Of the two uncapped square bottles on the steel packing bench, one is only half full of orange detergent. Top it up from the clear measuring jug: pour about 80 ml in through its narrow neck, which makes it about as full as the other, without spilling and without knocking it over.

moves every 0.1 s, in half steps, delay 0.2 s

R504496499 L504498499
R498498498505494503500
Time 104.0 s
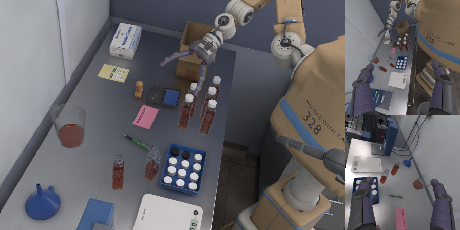C546 R534698481441553439419462545126t500426646i500574647e617630549 L598645373483558580596527501126t500575646i500426647e666626307

R488500500514486510500
R476504502523476516500
R466506502532470523500
R458506503537466528500
R454506506540466532500
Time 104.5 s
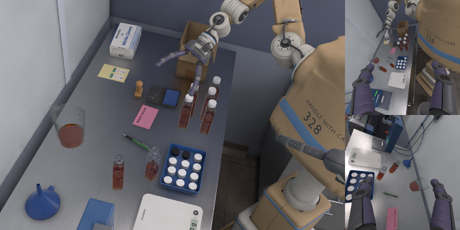C546 R530699481444556439418451530126t500426646i500574647e613630550 L598645373483558580596526501126t500575646i500426647e666626307

R454506506540468532500
R454506506540470534500
R452506506538470534500
R451506508538472534500
R451506508540472534500
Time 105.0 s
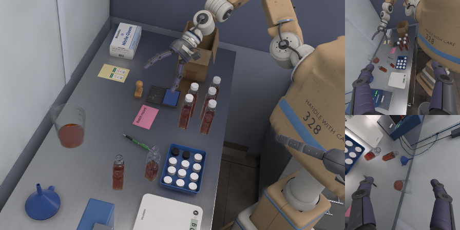C546 R517702483445562443434426484126t500426646i500574647e601632549 L598645373483558580596526501126t500575646i500426647e666626307

R451506508540472534500
R449504511541472536500
R449504511541472536500
R449504511541472536500
R449506511540474534500
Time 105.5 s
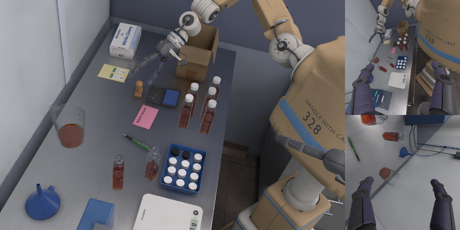C546 R503704486440563451468425442126t500426646i500574647e590635547 L598645373483558580596526501126t500575646i500426647e666626307

R447506511543474535500
R447506513541474536500
R445506513541474536500
R444506516541474536500
R444504516541474536500
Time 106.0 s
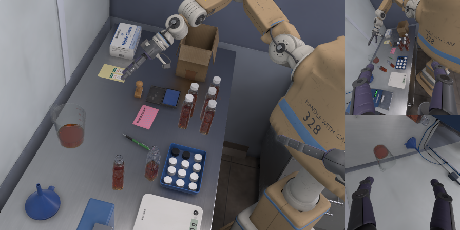C546 R487707489432560458507448415126t500426646i500574647e582641545 L598645373483558580596526501126t500575646i500426647e667626307

R442504516541476538500
R446504517536478534500
R456504516529482529500
R468500512522486523500
R477498508515490516500
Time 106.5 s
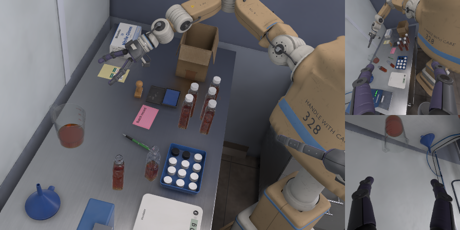C546 R471709494424551461538487408126t500426646i500574647e574651543 L598645373483558580596526501126t500575646i500426647e667626307

R489498504508494511500
hold
R504496499
hold
hold
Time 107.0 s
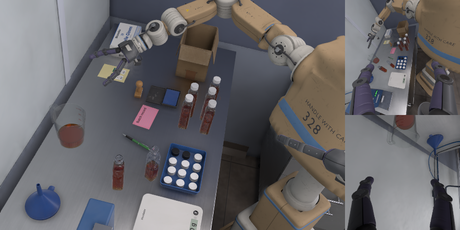C546 R466709495421547460545500411126t500426646i500574647e572656541 L598645373483558580596526501126t500575646i500426647e667626307

hold
hold
R508494499
R508492501
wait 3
R504500499 L504500499
R506508499e498516498 L504510499e488518502
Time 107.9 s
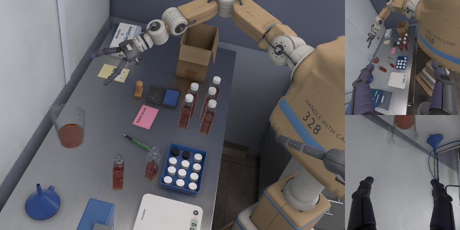C546 R467709495421547460545500411126t500426646i500574647e572655542 L598645373483558580596526501126t500575646i500426647e667626307

R506520499e498528498 L506522499e482536503
R504530499e498540498 L506532499e482546503
R504538499e498546498 L504540499e482550503
R504548499e496554499 L504550501e482558501
R504552499e496556499 L504554501e484560499
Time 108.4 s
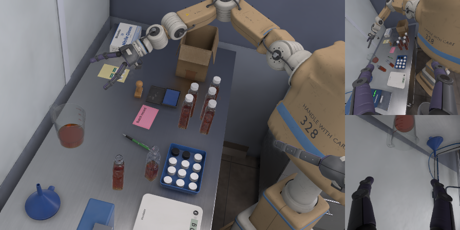C546 R467714495421547460545500411126t500426646i500574647e572660542 L598651373483558580596526501126t500575646i500426647e664633307

R504540499e498546498 L504542499e488548502
R506536499e498544498 L506538499e490544504
R506536501e498548498 L506538499e490546504
R504538501e498550498 L504540501e489546504
R504536499e498546498 L504538501e489544504
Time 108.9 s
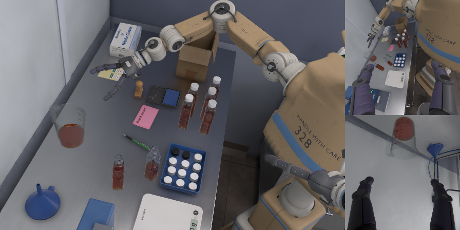C546 R467728495421547460545500411126t500426646i500574647e572672541 L598664373483558580596527501126t500575646i500426647e662647306

R504538499e498546498 L504540499e490546504
R504536499e498546498 L504540499e490546504
R504538499e498548498 L504542499e490546504
R504542499502500500500e498550498 L504542499e488548502
R504536501e498544498 L504538499e490544502
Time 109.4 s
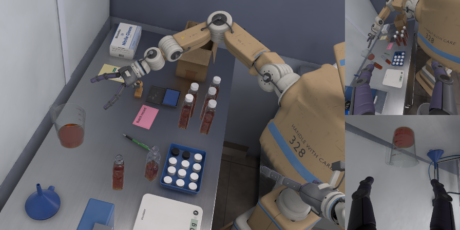C546 R467739495421547460545500411126t500426646i500574647e572683541 L598675373483558580596527501126t500575646i500426647e660660306

R504530499e498540498 L504534501e490540504
R504534499e498542498 L506536501e490542504
R504536499e498544498 L506536499e490544504
R504536499e498544498 L504538499e489544504
R504532499e498542500 L504534501e487542506
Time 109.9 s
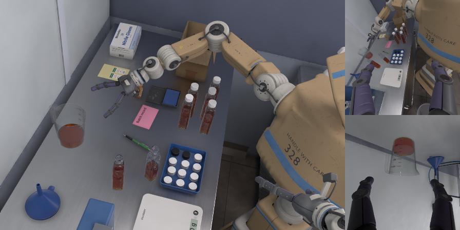C546 R467749495421547461545500411126t500426646i500574647e572693541 L598686373483558580596527501126t500575646i500426647e658672307

R504520499e500536500 L504524501e488532510
R504508501 L504512499e493518507
hold
R504496499
hold
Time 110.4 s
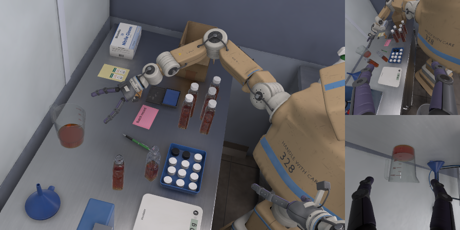C546 R467756495421547461545500411126t500426646i500574647e572701541 L598693373483557580596527501126t500575646i500426647e656682308

L504500499
hold
R497500496
R482508489
R464520482
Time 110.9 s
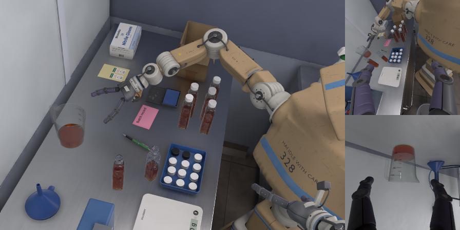C546 R466756495421547461545500411126t500426646i500574647e572701541 L598693373483558580596526501126t500575646i500426647e656682308

R449530476498500500500
R442534471
R442534467500498500500
R446532467
R452528468
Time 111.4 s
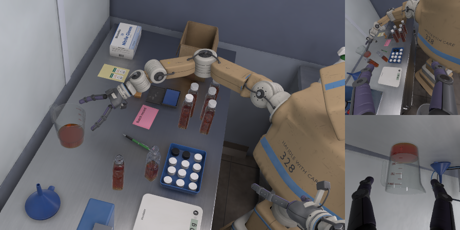C546 R454764490421547460545499411126t500426646i500574647e565720534 L598693373483558580596526501126t500575646i500426647e655682308

R461520476
R468516481
R478512488
R486506492
R493500495
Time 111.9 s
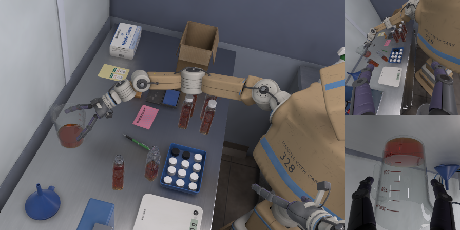C546 R442771483422547459546499411126t500426646i500574647e553729516 L598693373483558580596526501126t500575646i500426647e656682308

hold
hold
hold
Rt500505500
Rt500512500
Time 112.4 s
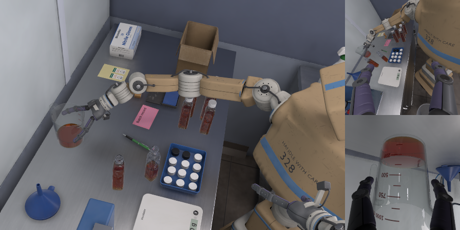C546 R440772482422547459546500411126t500426646i500575646e551728511 L598693373483558580596526501126t500575646i500426647e656682308

Rt500511500
Rt500510499
Rt500504501i500494502
Rt500511504i500471507
R506496497t500525504i500448505
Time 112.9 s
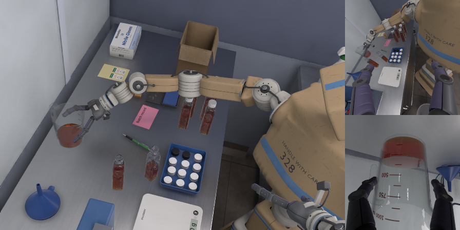C546 R440772482422547460546500411120t500438646i500575646e551728511 L598693373483558580596526501126t500575646i500426647e656682308

Rt500536501i500440500
Rt500540499i500451499
Rt500544498i500454497
Rt500542498 L504498501
Rt500539498
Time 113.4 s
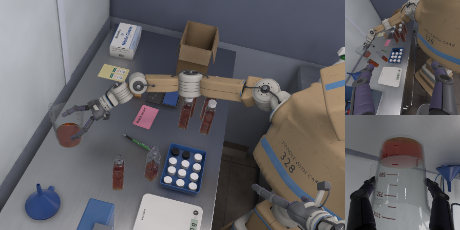C546 R440772482421547460546500411105t500437648i500558650e550728511 L598693373483558580596526501126t500575646i500426647e655682308

hold
hold
R506490501 L504492501
R506480501e497482494 L504482501e498482502
R504464499e497468492 L504470501e498470502
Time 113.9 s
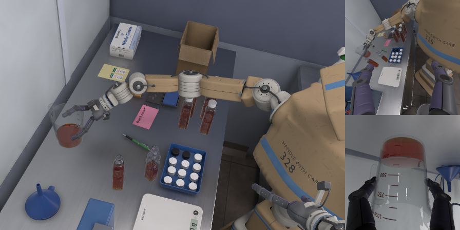C546 R440772482421547460546500411104t500438647i500559649e550728511 L598693373483558580596526501126t500575646i500426647e655682308

R506448497e497460494 L506458499e499460504
R510442498e500458498 L508450497e497452509
R508442499e497454496 L506450499e497448507
R506448499e497454492 L506456501e497454505
R506454499e496458490 L504460501e497458505
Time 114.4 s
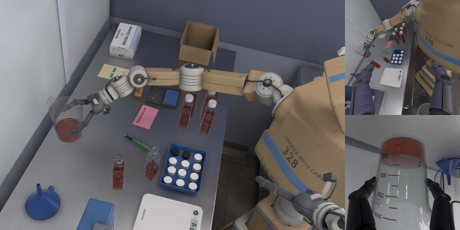C546 R440762482422547460546500411104t500438647i500559649e551721511 L598683373483558580596527501126t500575646i500426647e656674308

R506458499e496460490 L504460499e496460503
R506454499e497460492 L504458499e496458503
R508454499e497460492 L506460499e496458503
R508452501t500539499i500454498e497458492 L506458501e497456505
R508456501e496460490 L506460501e496458503
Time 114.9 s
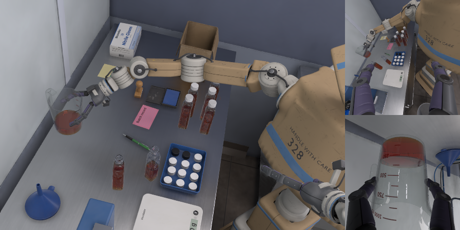C546 R439751482422547460546500411104t500438647i500559649e551710511 L598672373483558580596526501126t500575646i500426647e656662309

R506454499e496458490 L504458501e497458505
R506456499e497458492 L504458499e497458505
R508456499e497462492 L506460499e496460503
R508456499e496462490 L506462501e496462503
R508456499e496460490 L506462501e496460503
